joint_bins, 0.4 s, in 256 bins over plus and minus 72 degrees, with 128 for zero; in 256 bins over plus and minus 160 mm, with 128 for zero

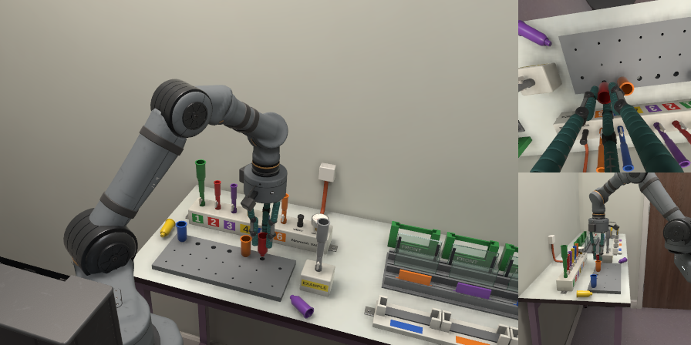R joints -37 68 34 92 -17 64 -85, 525 -113 896, 0 0 -100, -58 81 0, 25. Torso joints 701. Base. Camera -390 -394 1641, 82 27 -50, 32 -95 2

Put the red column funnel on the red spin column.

140 108 114 113 115 165 115 27 128 128 128 128
